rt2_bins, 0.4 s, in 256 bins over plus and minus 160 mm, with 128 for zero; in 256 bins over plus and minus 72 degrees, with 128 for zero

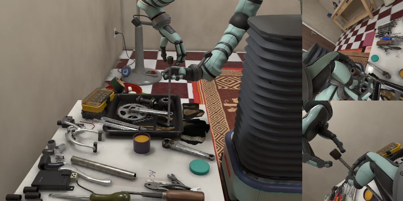R 492 80 605, 37 93 0, 93 -37 0, 0, tips 16 30 90, 16 45 92, 5 38 53. L 484 73 667, 0 1 -100, 83 -56 0, 37, tips 13 -14 104, 18 -64 105, 4 -65 106. Camera 483 937 969, 7 -88 -46, -100 -8 0

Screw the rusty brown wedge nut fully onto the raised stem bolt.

0 128 128 128 128 128 128 254 127 128 128 128 127 128 128 128 128 127 127 128 128 128 211 137 128 128 128 128 128 128 128 128 128
